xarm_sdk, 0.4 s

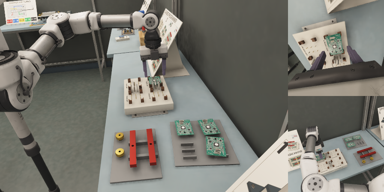R 692 287 87, 0 0 -100, 100 3 0, 68. Base. Camera 625 -538 474, 1 86 -52, 99 -6 -8
arm.set_servo_cartesian([692.3, 286.7, 87.4, 179.8, 0.2, 91.6])
arm.set_gripper_position(527)
base.move(0.0, 0.0, 0.0)

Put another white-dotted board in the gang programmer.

arm.set_servo_cartesian([707.7, 214.8, 106.2, 179.4, 0.0, 90.7])
base.move(-0.2, 0.1, 0.0)
